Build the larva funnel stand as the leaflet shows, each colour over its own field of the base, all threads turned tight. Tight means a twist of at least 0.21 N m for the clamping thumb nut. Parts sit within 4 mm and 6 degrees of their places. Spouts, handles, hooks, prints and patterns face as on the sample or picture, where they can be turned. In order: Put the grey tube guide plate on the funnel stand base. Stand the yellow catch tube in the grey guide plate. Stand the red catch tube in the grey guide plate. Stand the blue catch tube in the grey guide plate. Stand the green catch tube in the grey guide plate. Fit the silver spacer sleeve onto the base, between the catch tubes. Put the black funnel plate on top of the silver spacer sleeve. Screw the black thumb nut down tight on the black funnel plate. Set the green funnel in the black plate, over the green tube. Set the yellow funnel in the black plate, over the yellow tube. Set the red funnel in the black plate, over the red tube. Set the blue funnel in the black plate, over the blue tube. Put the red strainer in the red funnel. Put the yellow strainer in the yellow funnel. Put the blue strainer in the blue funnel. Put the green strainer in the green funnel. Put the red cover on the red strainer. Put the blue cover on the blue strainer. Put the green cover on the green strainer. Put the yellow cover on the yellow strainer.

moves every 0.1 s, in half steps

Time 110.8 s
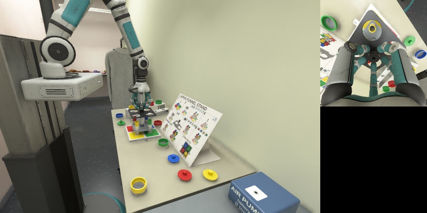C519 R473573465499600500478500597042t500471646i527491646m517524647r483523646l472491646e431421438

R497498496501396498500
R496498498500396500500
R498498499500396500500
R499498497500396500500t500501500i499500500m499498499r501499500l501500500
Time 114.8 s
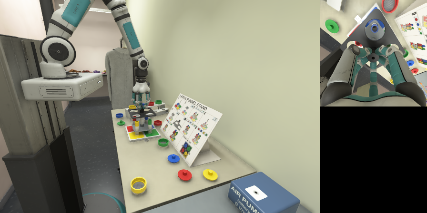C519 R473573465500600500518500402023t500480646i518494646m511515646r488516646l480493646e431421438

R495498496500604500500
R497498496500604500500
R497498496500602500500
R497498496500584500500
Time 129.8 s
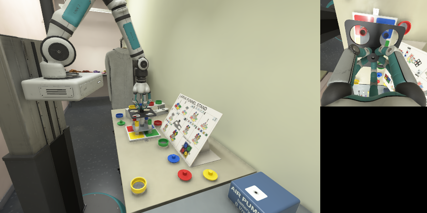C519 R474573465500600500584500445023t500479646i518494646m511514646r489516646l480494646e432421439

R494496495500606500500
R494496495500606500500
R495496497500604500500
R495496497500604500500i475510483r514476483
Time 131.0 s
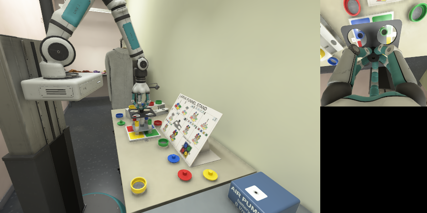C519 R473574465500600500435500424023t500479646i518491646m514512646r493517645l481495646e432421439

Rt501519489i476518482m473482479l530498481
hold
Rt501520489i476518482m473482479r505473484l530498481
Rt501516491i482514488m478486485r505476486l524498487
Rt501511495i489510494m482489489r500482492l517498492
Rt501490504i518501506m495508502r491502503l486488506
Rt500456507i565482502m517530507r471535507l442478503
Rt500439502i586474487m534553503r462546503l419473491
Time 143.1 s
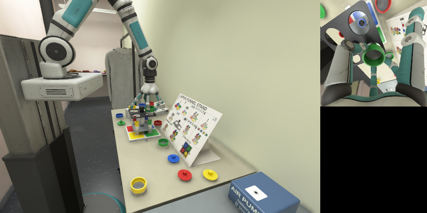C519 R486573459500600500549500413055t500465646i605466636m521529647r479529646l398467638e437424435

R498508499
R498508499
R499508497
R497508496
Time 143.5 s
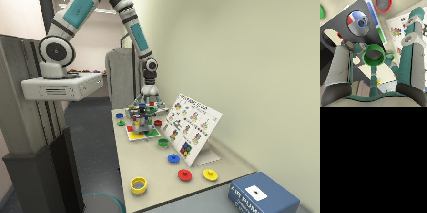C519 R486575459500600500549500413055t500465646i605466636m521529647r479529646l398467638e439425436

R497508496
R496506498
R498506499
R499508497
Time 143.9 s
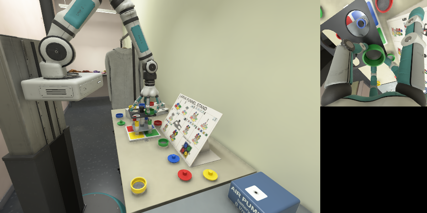C519 R486577459500600500549500413055t500465646i605466636m521529647r479529646l398467638e440426437

hold
hold
hold
hold
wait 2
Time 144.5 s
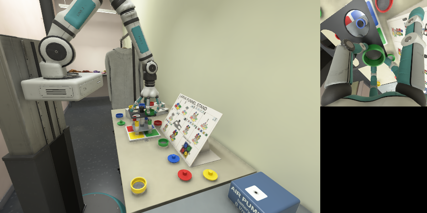C519 R486578459500600500549500413055t500465646i605466636m521529647r479529646l398467638e441426437

R498500499
Rm497497499r500498500
hold
hold
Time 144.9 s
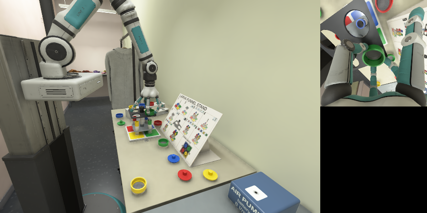C519 R486578459500600500549500413056t500465646i604466637m520529647r478529646l398467638e441426437

Rt500501500i501500499m499498500r501499500
Rt500501500i501500500m500499500r501500500
R499498497t500499500m501500500r500501500
Ri501500499m501501500
R498496499t500499500r499501500
R498490499t500499500i499500501m501501500r499502500
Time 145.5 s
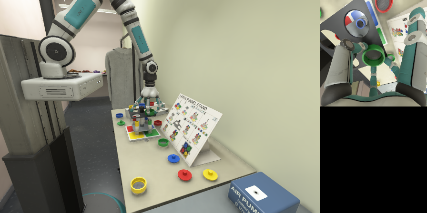C519 R486578459500600500549500413058t500463647i605466636m521530647r478530646l398467638e441426437

R496476498t500497500m502503500r498503500
R496462500500498500500t500499500i500499500m501501500r500501500l499500500
R489450513t500496500i504499496m503503500r498503500l494498496
R480446528500496500500t500496500i506498495m503503500r498503500l492497494
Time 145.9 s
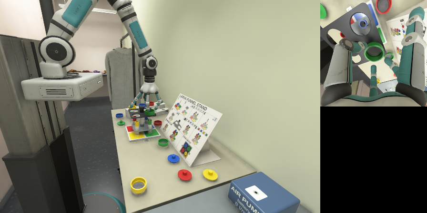C519 R486570461500600500550500413063t500461647i605466636m523532647r476533646l396466637e435422435

R467458551500494500500i507498494r498502500l493498494
R457476570500492500500t500498500i507498494l495498496
R451492583500490500500l497499497
R447500586502490501500
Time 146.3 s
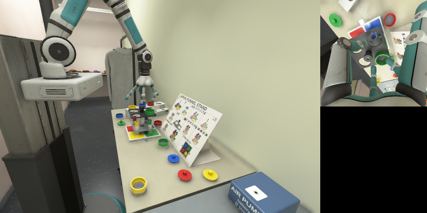C519 R477564475501600499555499417070t500457647i612464630m525535647r475534646l389464631e428420440

R446504585502490501500
R446508583502490501500
R447512586502490501500l499500499
R449514587502490501500
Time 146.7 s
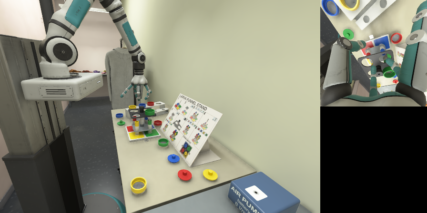C519 R466566495500600500561500421070t500457647i613464629m525535647r475534646l388463630e424422449

R448518584500490500500
R449524582502490501500
R451532578502490501500
R454540573502492501500
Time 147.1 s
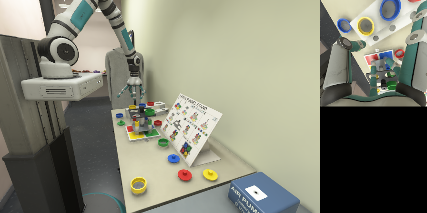C519 R455572514500600499567499426070t500457647i613464629m525535647r475534646l387463629e422428461

R461550561502492501500
R471556546502492501500
R482550529
R489540513503498499500
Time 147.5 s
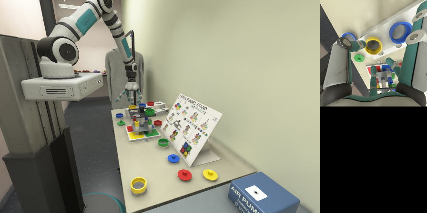C519 R448584525500600499571500430070t500457647i613464629m525535647r475534646l387463629e422437473

R496524505503498499500
R496512498
R499504497
R499502497
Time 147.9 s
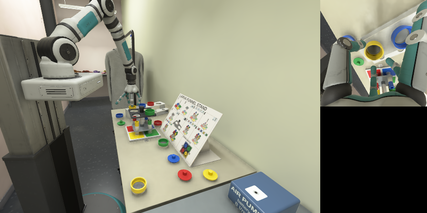C519 R447588526500600500572500430070t500457647i613464629m525535647r475534646l387463629e423440475

hold
hold
hold
R499500497
R499504497
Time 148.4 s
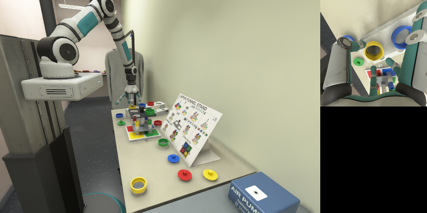C519 R448589526500600500572500430070t500457647i613464629m525535647r475534646l387463629e423440475

R499512497
R501518498t500502500m498498499r501499500
R501520498t500501500m499499499r501500500
R499520497t500504499i499500501m498497499r502498499l503501503
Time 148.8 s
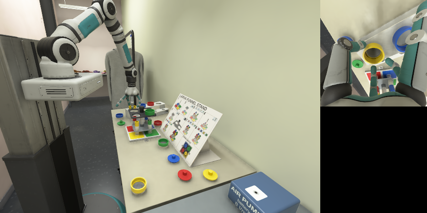C519 R448593525500600500572500430067t500458647i613464629m524534646r475534646l387464629e424442477

R498514499t500501500i500500499m499499500r501499500l500499500
R498508499l499500500
Rt500503500i499500501m499498500r501498500l502501502
Rt500501500i503499498m500499500r500499500l500501500
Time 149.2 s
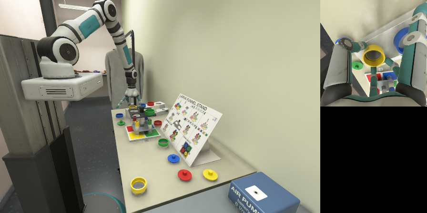C519 R448595526500600500572500430063t500461646i609464632m523532646r476533646l389464631e425444478

Rt500501500m500499500r501499500l499500499
Rt500503499i501500499m498498499r502498499l500500499
Rt500503500i502499498m498498500r501498500l497499497
Rt500504500m498497500r502497500
Rt500503501m498497501r502497501l496498496
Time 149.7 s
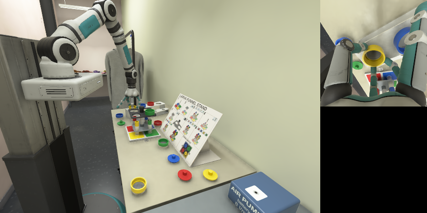C519 R448595526500600500572500430058t500464646i612464630m522530646r478530646l390465632e425444478

Rt500501500m498497500
Rt500501500m500499500r501499500
Rt500503499i498501502m499499499r501499499l500500499
Rt500505499i496502504m498498499r502498499l501501501
Ri495502504l502501502
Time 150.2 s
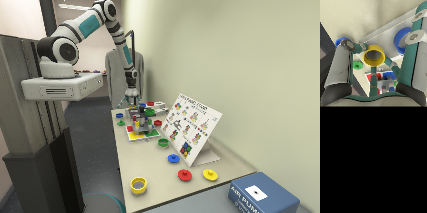C519 R448595526500600500572500430056t500465647i611464631m521529646r478530647l392465634e425444478

Ri496501503m498497499r502497499
Ri497501502
Ri495502504
R499498497
R499494497i496501503l501500501
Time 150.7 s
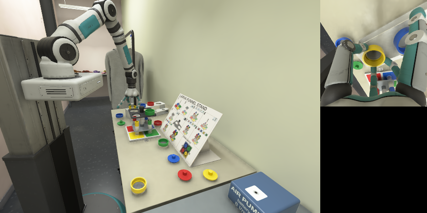C519 R448595526500600500572500430055t500466647i604467637m521529646r479530647l393465634e425444478

R499488497
R499472497
R499454497
R498430499
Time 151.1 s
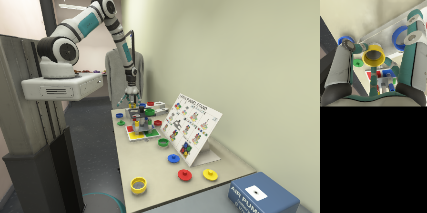C519 R448589526500600500572500430055t500465647i602467638m521529646r479530647l393465635e423440475

R498412495
R503406486
R508408470500502500500
R513422446
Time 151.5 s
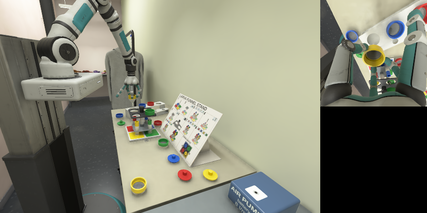C519 R449570523500600501571500430055t500465647i602467638m521529646r479530647l393465635e419428464

R517438424497502501500
R523456407497502501500
R526470401500504500500
R527478398
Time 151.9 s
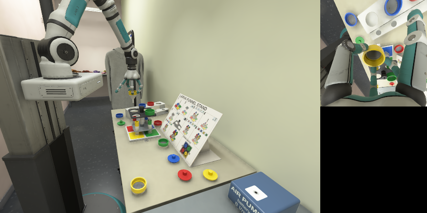C519 R453560506500600500570500429055t500465647i602467638m521529646r479530647l393465635e416419448

R528482396498502499500
R526486395498502499500
R526488395498502499500
R526490395498504499500
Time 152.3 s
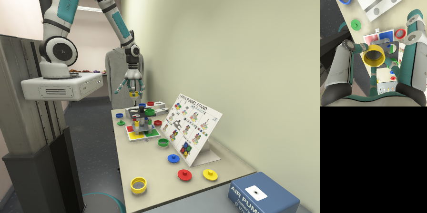C519 R460556481500600501569501427055t500465647i602467638m521529646r479530647l393465635e414414435

R526494395
R526500397
R524510405498502499500
R518530426
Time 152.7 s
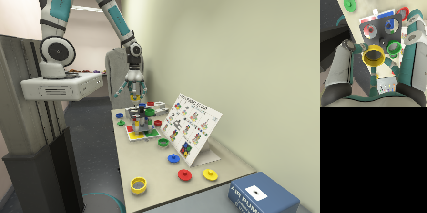C519 R465556459500600501567501426055t500465647i602467638m521529646r479530647l393465635e413412427

R513548451m497498499
R508552475
R503546490
R499530497500502500500
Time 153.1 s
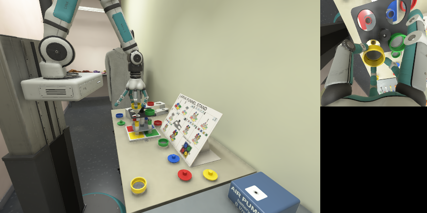C519 R467566453500600500567500426055t500466647i602467638m521530646r478530647l393465635e423415430

R499514497
R499504497
R497502496
hold
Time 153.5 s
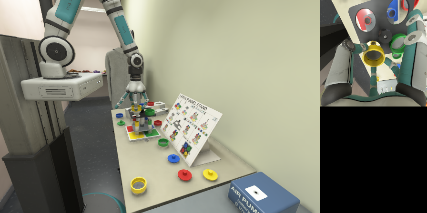C519 R467569452500600500566500425055t500466647i602467638m521530646r478530647l393465635e425416431

hold
hold
R498502499
R498506499
R496508498
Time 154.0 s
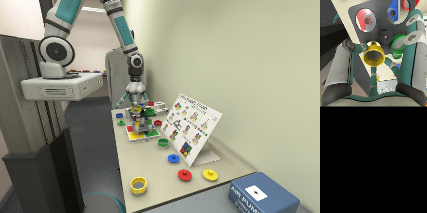C519 R467570452500600500566500425055t500466647i602467638m521530646r478530647l393465635e426417431

R496508498
R496508498
R498508499
R498508499
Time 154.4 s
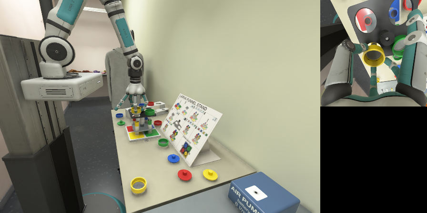C519 R467572453500600500566500425055t500466647i602467638m521530646r478530647l393465635e428418432

R499508497m499497499
R499508497
R499508497
R498508499
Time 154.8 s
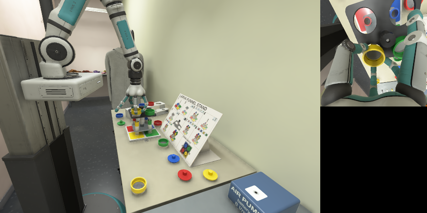C519 R467575453500600500566500425055t500465647i602467638m521529646r478530647l393465635e430419433

R498508499
R499508497
R499508497
R497508496
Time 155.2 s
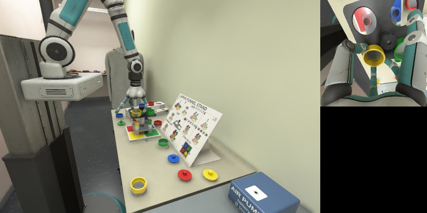C519 R467577453500600500566500425055t500465647i602467638m521529646r478530647l393465635e432420434

R497506496
hold
R498500499
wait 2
R499498497t500503499m499499500r501498500
Rt500501500r500499500
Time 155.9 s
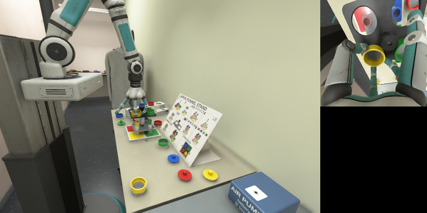C519 R467578453500600500566500425056t500465647i602467638m521530647r478530647l393465635e433421435

Rt500499500m500501500r500501500
R498498499m501500500r500501500
R498496499t500499500m501501500r499501500
R499490497t500499500r499501500
R499476497500498500500t500496500m502503500r498503500
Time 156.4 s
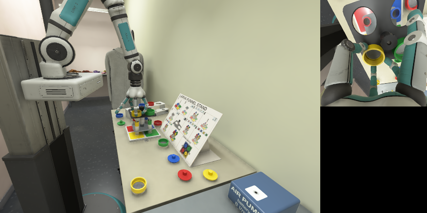C519 R467577453500600500566500425059t500464647i602467638m522530647r477531647l393465635e432420434

R498462499t500498500i503499498m501501500r500500499l498499499
R499448511500496500500t500496500i506498495m502503500r498503500l496499497
R500442527500492500500t500495500i508498494m502503500r498503500l496499496
R505450554500486500500i507498494r498502500l496499496
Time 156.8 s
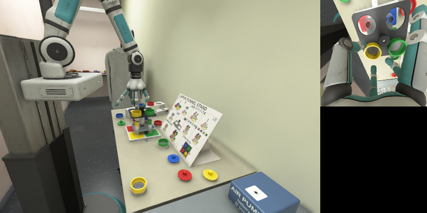C519 R468565457500600500570500429068t500458647i609465632m525534647r475534647l391465632e423416431

R510466576500484500500r499501500
R513486588500482500500i502499498l497499498
R514502596500480500500i504499496
R515510598502480501500i504499496
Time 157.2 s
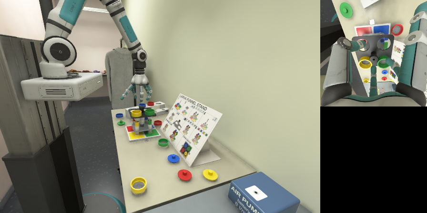C519 R471563478500600499579499439070t500457647i611464631m525535647r475535647l387464629e423418438

R514512596502480501500
R514514596502480501500i503499497
R512518595502478501500i502499498
R511520596503478499500
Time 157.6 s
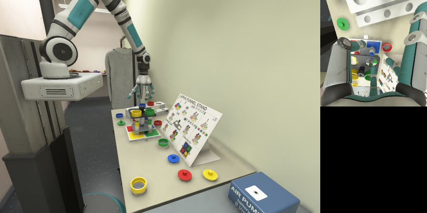C519 R474567500499600499588500453070t500457647i611464631m525535647r475535647l387464629e429425451

R511520596501478498500i503499497
R512520595501478498500
R513522593502478501500
R515524594502480501500
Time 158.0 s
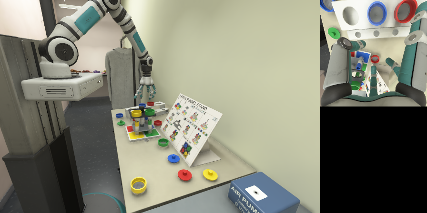C519 R477572519500600499594500467070t500457647i611464631m525535647r475535647l387464629e433435464

R512526595503480499500
R511528592503480499500
R511530588503482499500
R510534580503486499500
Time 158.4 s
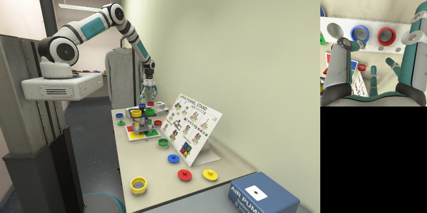C519 R480580542500600500598500482070t500457647i612464630m525535647r475535647l387464629e436449476

R508536571501488498500
R507534550500490500500
R503528530502494501500
R500516513503496499500
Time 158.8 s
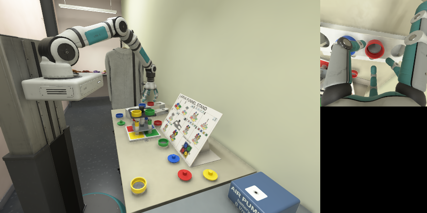C519 R482587552499600499599501488070t500457647i612464630m525535647r475535647l387464629e438462483

R498506504
R498504499
hold
hold
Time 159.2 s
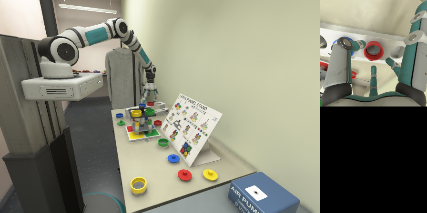C519 R482588553500600500599500489070t500457647i612464630m525535647r475535647l387464629e438463484

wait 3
R499500497
R499504497
R499512497
R499518497t500503500i501499499m499498500r501499500
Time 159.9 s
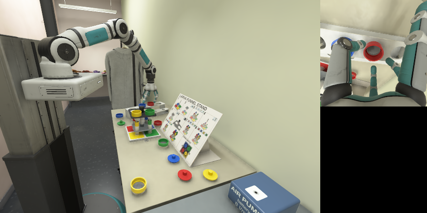C519 R482590553500600500599500489070t500457647i612464630m525535647r475535647l387464629e438464484

R499520497t500502499m499499500
R497520496t500506498i499500500m497496499r503496499l503501503
R497514496t500502500i501500499m499499500r501499500l500499500
R499506497l500500499
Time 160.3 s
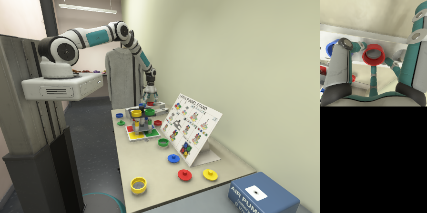C519 R482594553500600500599500489063t500461646i611464631m523532646r477532646l388464630e439467485

Rt500503499i498501502m498497499r502497499l501500501
Rt500501500i501500500m499499500r500499500l499500499
R496498498t500501500r500499500
Rt500503501m498497501r502498501
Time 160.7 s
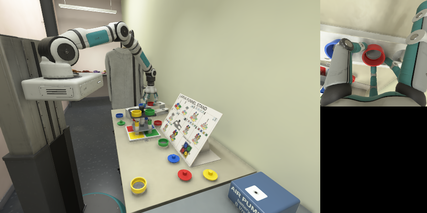C519 R482595553500600500599500489061t500462646i613463629m523531646r477531646l388464630e439468485

Rt500504500r502497500
Rt500505500m497496500r503497500
Rt500501500m499499500r501500500
Rt500504498i500500499m498497498r502498499l499500499
Rt500505498i497501503m497496498r502496499l501501501
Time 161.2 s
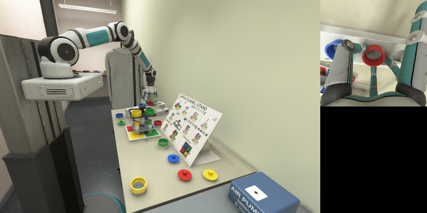C519 R482595553500600500599500489056t500465647i612464630m521529647r479530647l390464632e439468485

Ri496501504l503501502
Ri496501503m497496499l503501502
Rr503497499l502500501
Ri497501502
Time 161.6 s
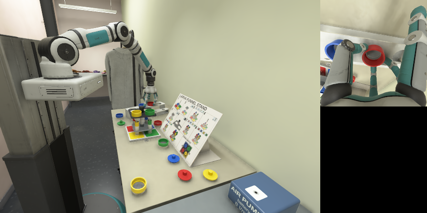C519 R482595553500600500599500489055t500465646i606466635m521529647r478529647l397467637e439468485

Ri495502503l498499498
R499494497
R499488497i495502504
R497474496
